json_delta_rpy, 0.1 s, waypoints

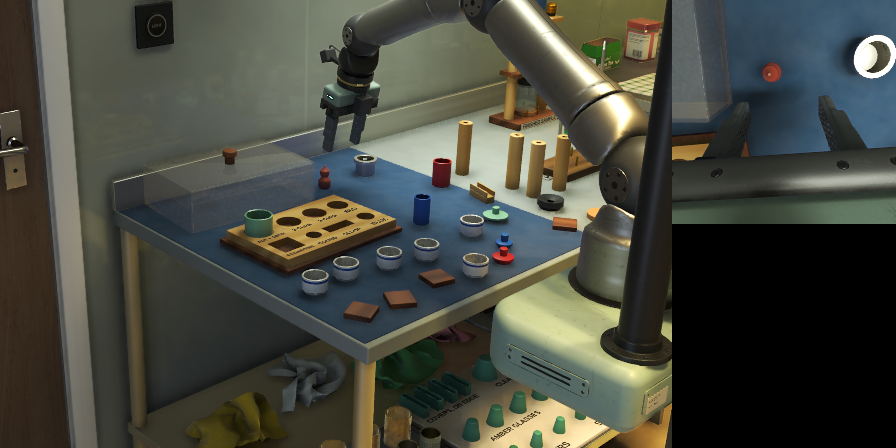R 756 -119 104, 22 0 -98, 0 -100 0, 62. Camera -627 1219 738, 66 -64 -39, -68 -73 3

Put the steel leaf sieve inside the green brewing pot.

{"arm": {"position": {"x": 17.5, "y": -47.2, "z": -7.1}, "rotation": {"roll": -0.2, "pitch": 1.4, "yaw": -0.1}}}
